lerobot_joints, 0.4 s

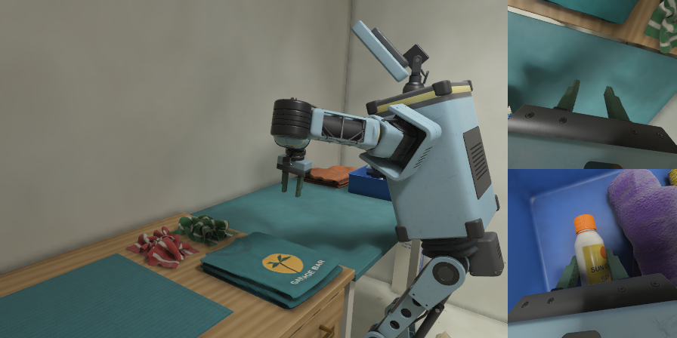R joints 92 80 -106 102 -128 75 127, 369 -588 827, -1 -48 -88, -100 1 0, 47. L joints 135 62 -123 133 88 -70 -21, 375 261 984, 11 -5 -99, 99 1 11, 46. Torso joints 465. Base. Camera -336 1374 1381, 60 -76 -24, -78 -62 2
{"right_j1.pos": 92.3, "right_j2.pos": 80.1, "right_j3.pos": -106.0, "right_j4.pos": 102.5, "right_j5.pos": -127.5, "right_j6.pos": 74.7, "right_j7.pos": 126.8, "right_grip.pos": 42, "left_j1.pos": 135.1, "left_j2.pos": 62.0, "left_j3.pos": -122.6, "left_j4.pos": 133.1, "left_j5.pos": 87.8, "left_j6.pos": -70.2, "left_j7.pos": -20.7, "left_grip.pos": 42, "t1.pos": 464.9, "forward.pos": 0.0, "left.pos": 0.0, "turn_left.pos": 0.0}

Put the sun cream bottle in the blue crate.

{"right_j1.pos": 91.5, "right_j2.pos": 79.4, "right_j3.pos": -106.1, "right_j4.pos": 101.5, "right_j5.pos": -127.7, "right_j6.pos": 73.8, "right_j7.pos": 127.1, "right_grip.pos": 38, "left_j1.pos": 135.1, "left_j2.pos": 61.9, "left_j3.pos": -122.5, "left_j4.pos": 133.0, "left_j5.pos": 87.9, "left_j6.pos": -70.2, "left_j7.pos": -20.7, "left_grip.pos": 42, "t1.pos": 464.9, "forward.pos": -0.1, "left.pos": 0.0, "turn_left.pos": 0.0}
